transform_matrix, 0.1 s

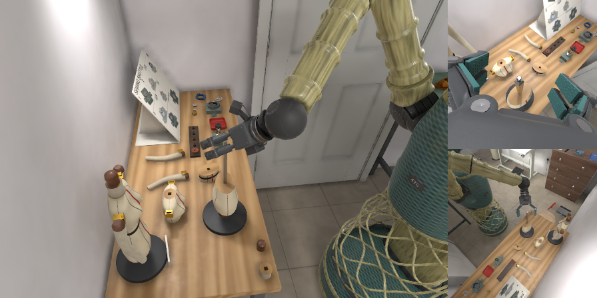R 798 -144 1098, 43 -58 -69, -88 -44 -18, 112. Base. Camera 953 426 1614, -20 -71 -67, -96 27 0
matrix: 0.193 -0.881 0.433 0.798 -0.686 -0.437 -0.582 -0.144 0.702 -0.184 -0.688 1.098; gripper: 0.112
base: 0.000 0.000 0.000

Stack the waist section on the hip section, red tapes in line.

matrix: 0.208 -0.861 0.463 0.798 -0.707 -0.460 -0.538 -0.188 0.676 -0.216 -0.704 1.121
